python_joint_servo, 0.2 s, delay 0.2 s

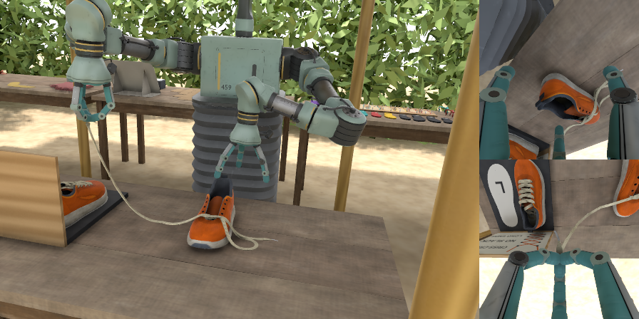R joints 103 36 -90 70 140 -129 29, 592 -293 313, 0 -8 -100, 61 79 -6, 0, tips 0 -6 134, 5 5 135, -6 5 134. L joints 66 24 -76 129 117 -129 38, 357 49 128, 6 -7 -100, 31 95 -5, 142, tips 0 82 147, 72 -41 147, -71 -41 147. Torso joints 391. Base. Camera 1448 172 535, -94 -11 -32, -13 99 5
right.servo_j([1.796, 0.625, -1.574, 1.227, 2.444, -2.254, 0.498])
right.gripper.move(0.000)
right.move_thumb(0.000, -0.006, 0.134)
right.move_index(0.005, 0.005, 0.135)
right.move_middle(-0.006, 0.005, 0.134)
left.servo_j([1.158, 0.411, -1.332, 2.255, 2.046, -2.257, 0.666])
left.gripper.move(0.142)
left.move_thumb(0.000, 0.082, 0.147)
left.move_index(0.072, -0.041, 0.147)
left.move_middle(-0.071, -0.041, 0.147)
torso.move(0.391)
base.move(0.000, 0.000, 0.000)

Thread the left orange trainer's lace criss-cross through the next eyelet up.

right.servo_j([1.680, 0.631, -1.673, 1.393, 2.243, -2.030, 0.873])
right.move_thumb(0.000, 0.001, 0.130)
right.move_index(-0.002, -0.001, 0.128)
right.move_middle(0.001, -0.001, 0.128)
left.servo_j([1.156, 0.413, -1.330, 2.255, 2.047, -2.257, 0.662])
left.move_thumb(0.000, 0.083, 0.147)
left.move_index(0.072, -0.042, 0.146)
left.move_middle(-0.072, -0.040, 0.147)
